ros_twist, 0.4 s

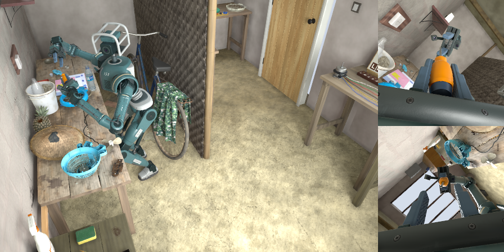R 391 -90 475, 26 88 -40, -50 -23 -83, 46. L 398 59 430, 1 -96 27, -81 15 57, 30. Base. Camera 605 1932 1349, -42 -67 -62, -84 53 -1

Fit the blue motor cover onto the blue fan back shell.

right_twist: {linear: {x: -0.013, y: -0.059, z: 0.022}, angular: {x: 0.00, y: 0.00, z: 0.00}}
right_gripper: {position: 0.046}
left_twist: {linear: {x: 0.000, y: 0.000, z: 0.000}, angular: {x: 0.00, y: 0.00, z: 0.00}}
left_gripper: {position: 0.000}
cmd_vel: {linear: {x: 0.000, y: 0.000}, angular: {z: 0.000}}
